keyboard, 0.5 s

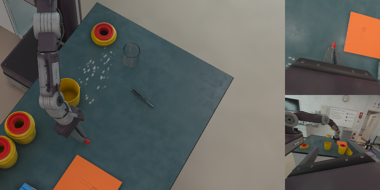R -646 1384 917, 86 10 -51, -44 -36 -82, 110. L -122 1657 519, 35 91 -22, -52 0 -86, 11. Camera 1710, 7 92 39, 100 -7 0

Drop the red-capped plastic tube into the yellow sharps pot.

L> a32 r83 w88 i1 q1 j3 x3
